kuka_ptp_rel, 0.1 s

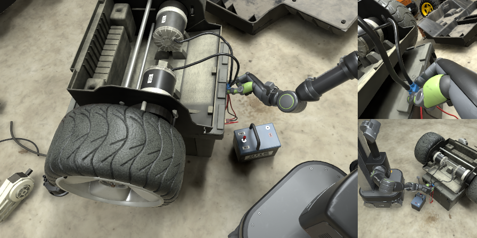R joints 137 48 13 128 -10 45 38, 533 -122 317, 61 70 -37, 69 -70 -17, 8, tips 15 32 114, 21 62 112, 7 51 61, -12 48 55, -26 45 51. Torso joints 135. Camera 172 295 1119, 42 -23 -88, -63 -77 -10

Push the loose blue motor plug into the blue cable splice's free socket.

PTP_REL {A1 -0.14, A2 -0.09, A3 0.13, A4 -0.06, A5 0.05, A6 0.05, A7 0.02}
GRIP(0.0)
